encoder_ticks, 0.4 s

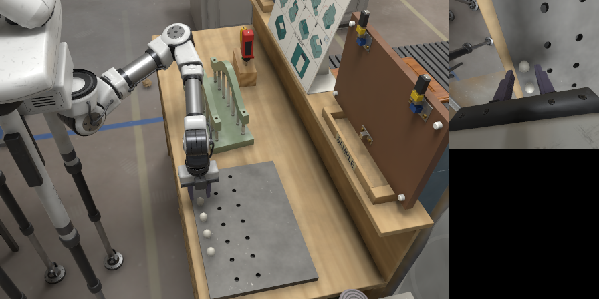R joints -34 106 97 133 83 74 -7, 540 -186 68, 0 0 -100, 100 -1 0, 40. Torso joints 632. Camera 448 -966 1079, 15 68 -72, 98 -21 0
1666,3249,3153,3558,2992,2895,1973,40,632

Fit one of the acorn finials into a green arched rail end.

1681,3223,3208,3554,3047,2871,1959,40,632
